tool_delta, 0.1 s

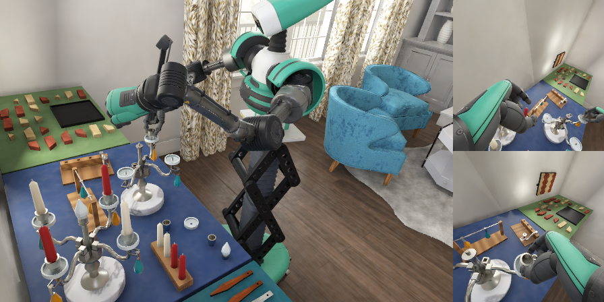R -246 625 1122, -18 89 -42, -91 1 41, 13, tips 15 27 124, 15 66 126, 6 45 63, -10 43 56, -22 42 51. L -201 339 690, -8 72 69, 99 0 11, 14, tips 15 -26 124, 16 -68 126, 6 -43 74, -10 -40 66, -21 -39 59. Base. Camera 891, 5 52 85, 100 -9 0

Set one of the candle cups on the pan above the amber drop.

R500500500500500500487t501506499i501495499m500500500r500499499l500500500 L500500500500500500501t500500500i500500500m499500500r500500500l500500500 B500500500
